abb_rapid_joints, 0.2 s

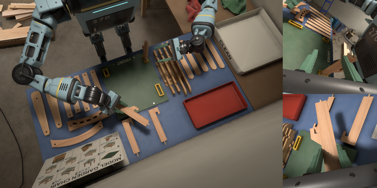R joints 92 44 -81 101 -104 49 26, 563 -110 126, 34 54 -77, 55 -78 -30, 35. L joints 72 66 -61 113 -40 64 -55, 373 171 206, -25 -90 -37, -92 9 39, 60. Torso joints 450. Base. Camera 782 -126 1112, -25 13 -96, 38 93 3
T_ROB_R: MoveAbsJ [91.7,43.7,-80.6,100.9,-103.6,48.6,25.9], vmax, fine, tool0;
T_ROB_R: g_MoveTo 34.7;
T_ROB_L: MoveAbsJ [72.1,66.2,-60.9,113.1,-40.3,64.0,-55.5], vmax, fine, tool0;
T_ROB_L: g_MoveTo 59.8;
Set_torso [449.8];
Set_base [0.0,0.0,0.0];

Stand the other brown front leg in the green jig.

T_ROB_R: MoveAbsJ [85.8,51.9,-75.9,107.0,-84.5,44.1,0.7], vmax, fine, tool0;
T_ROB_R: g_MoveTo 25.2;
T_ROB_L: MoveAbsJ [75.6,60.7,-61.5,115.5,-46.5,56.7,-47.0], vmax, fine, tool0;
